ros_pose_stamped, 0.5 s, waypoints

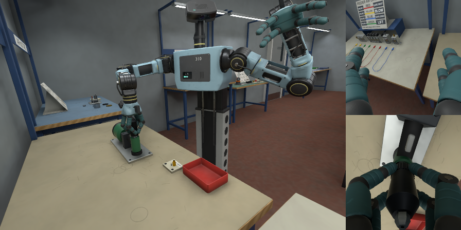R 505 -83 128, -1 1 -100, -100 3 1, 15, tips 19 -16 130, 19 15 130, -19 6 129, -19 -8 129. L 376 457 481, 92 22 -34, 11 -95 -29, 112, tips 19 66 131, 19 -66 131, -19 -66 131, -19 66 131. Base. Camera 948 521 399, -74 -62 -27, -63 78 -6
right_pose: {position: {x: 0.5046, y: -0.0825, z: 0.1279}, orientation: {x: 0.695, y: -0.719, z: -0.004, w: 0.000}}
right_gripper: {position: 0.0153}
right_thumb: {thumb_x: 0.0195, thumb_y: -0.0162, thumb_z: 0.1299}
right_index: {index_x: 0.0186, index_y: 0.0154, index_z: 0.1302}
right_middle: {middle_x: -0.0186, middle_y: 0.0065, middle_z: 0.1295}
right_ring: {ring_x: -0.0186, ring_y: -0.0085, ring_z: 0.1292}
left_pose: {position: {x: 0.3759, y: 0.4566, z: 0.4812}, orientation: {x: -0.818, y: 0.036, z: -0.553, w: 0.156}}
left_gripper: {position: 0.1117}
left_thumb: {thumb_x: 0.0186, thumb_y: 0.0661, thumb_z: 0.1310}
left_index: {index_x: 0.0186, index_y: -0.0661, index_z: 0.1310}
left_middle: {middle_x: -0.0186, middle_y: -0.0661, middle_z: 0.1310}
left_ring: {ring_x: -0.0186, ring_y: 0.0661, ring_z: 0.1310}
base: {forward: 0.0000, left: 0.0000, turn_left: 0.000}

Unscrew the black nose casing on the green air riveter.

right_pose: {position: {x: 0.5041, y: -0.0857, z: 0.1328}, orientation: {x: 0.885, y: -0.465, z: -0.002, w: -0.001}}
right_gripper: {position: 0.0006}
right_thumb: {thumb_x: 0.0187, thumb_y: -0.0053, thumb_z: 0.1256}
right_index: {index_x: 0.0196, index_y: -0.0046, index_z: 0.1212}
right_middle: {middle_x: -0.0186, middle_y: -0.0072, middle_z: 0.1220}
right_ring: {ring_x: -0.0176, ring_y: 0.0015, ring_z: 0.1242}
left_pose: {position: {x: 0.3753, y: 0.4554, z: 0.4818}, orientation: {x: -0.817, y: 0.036, z: -0.553, w: 0.157}}
base: {forward: 0.0001, left: 0.0000, turn_left: 0.000}
